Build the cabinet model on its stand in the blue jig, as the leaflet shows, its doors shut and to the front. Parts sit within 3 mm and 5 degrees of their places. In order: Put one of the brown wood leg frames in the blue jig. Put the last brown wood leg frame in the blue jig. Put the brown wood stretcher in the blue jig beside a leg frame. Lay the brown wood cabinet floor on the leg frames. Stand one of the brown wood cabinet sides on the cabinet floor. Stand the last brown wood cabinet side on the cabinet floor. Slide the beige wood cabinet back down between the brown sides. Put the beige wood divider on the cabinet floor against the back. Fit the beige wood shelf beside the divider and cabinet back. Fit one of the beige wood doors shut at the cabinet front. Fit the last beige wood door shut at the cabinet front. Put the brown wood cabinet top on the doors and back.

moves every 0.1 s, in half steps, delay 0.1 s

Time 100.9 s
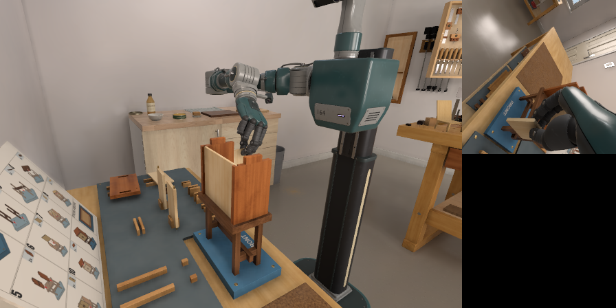C519 R513551402468593481552500415002t515538625i523556625m506554626r490542557l478541552e486512509

R538486406
R521490403
R494498413
R460510434
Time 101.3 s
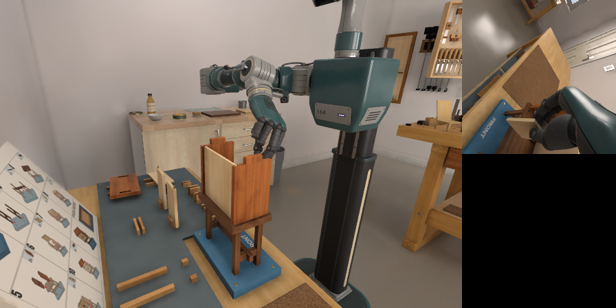C519 R519548381468593481552500415002t515538625i523556625m506554626r490543557l478541552e484509485

R444516454
R447516468
R466510479
R487504490
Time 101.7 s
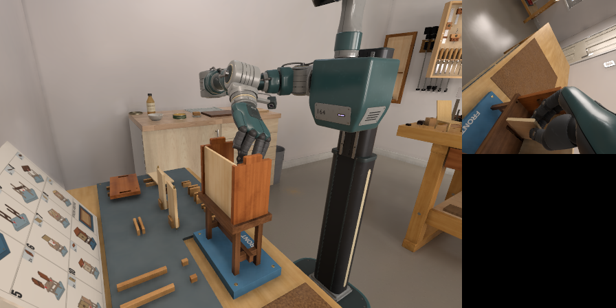C519 R508551372468593481552500415002t515538625i523556625m506554626r490543557l478541552e485512478

Rt499509497i500496499
hold
hold
hold
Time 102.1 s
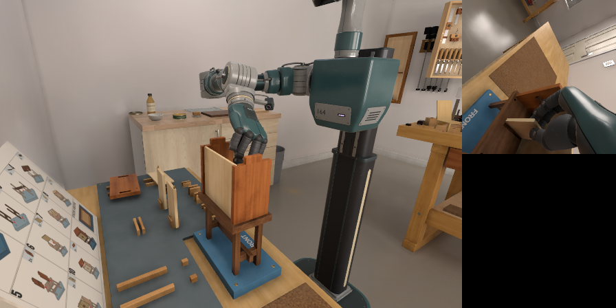C519 R507552371468593480552500415002t514538625i524556626m506554626r490543557l478541552e485512477

R501502498501498503500
R499504497502496504500
R498506496502496504500
R498506496502496504500
